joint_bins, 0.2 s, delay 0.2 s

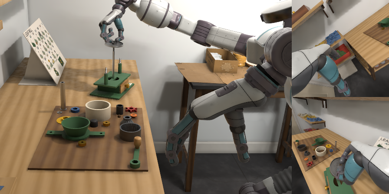R joints 118 65 -58 70 114 -86 -15, 784 -496 243, -22 36 -91, 85 52 0, 5, tips 25 40 134, 27 74 136, 8 56 78. L joints 37 75 43 112 81 -100 12, 546 602 289, 0 0 -100, -100 0 0, 119, tips 21 13 152, 30 -130 154, 6 -130 154. Torso joints 285. Base. Camera 714 1248 665, -5 -93 -37, -100 4 5

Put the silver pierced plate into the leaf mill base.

126 129 129 129 130 130 127 0 128 128 128 128 128 128 128 128 128 128 127 129 128 128 128 128 255 128 128 128 128 128 128 128 128 128 128 128 128 128
